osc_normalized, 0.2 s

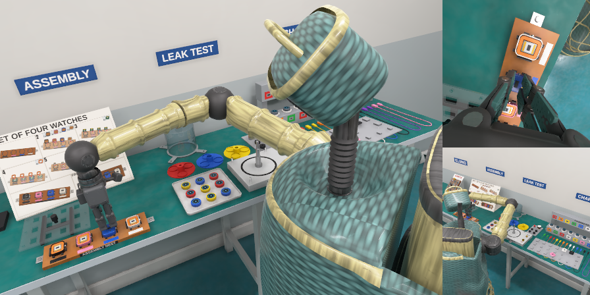R 687 151 835, -1 0 -100, -88 47 1, 16. Base. Camera -85 485 1459, 56 -67 -49, -80 -59 -11

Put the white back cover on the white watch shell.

[-0.004, -0.155, 0.068, -0.005, -0.002, 0.154, 0.17, 0.000, 0.000, 0.000]
